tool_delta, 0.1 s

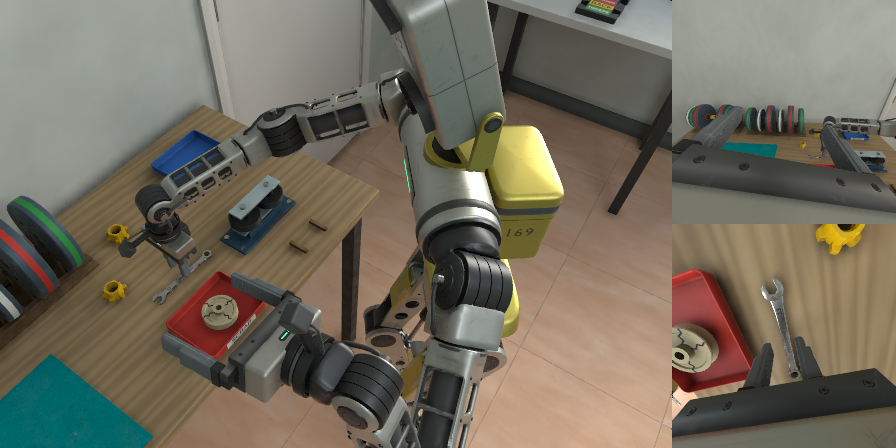R -353 1020 713, 0 100 0, -80 0 61, 31. L -150 569 333, -87 7 50, 50 24 83, 110. Base. Camera 1069, 0 77 63, 100 0 0

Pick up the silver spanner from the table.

R499501507500500500500 B500500500
